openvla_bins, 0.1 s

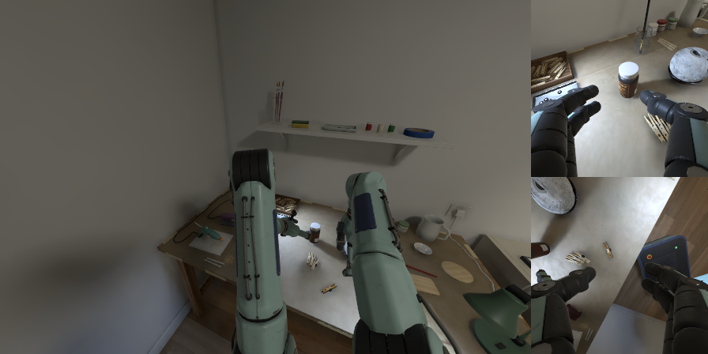R 276 279 612, 0 89 45, -4 45 -89, 79, tips 0 -51 176, 15 50 178, -15 50 178. L 181 265 913, 60 27 75, 67 33 -66, 67, tips 0 46 177, 15 -44 178, -15 -44 178. Camera 785, 0 -89 -45

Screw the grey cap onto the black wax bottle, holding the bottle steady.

128 128 128 128 128 128 134 128 128 128 128 128 128 128 128 128 128 128 128 128 128 128 113 128 128 128 128 128 128 128 128 128
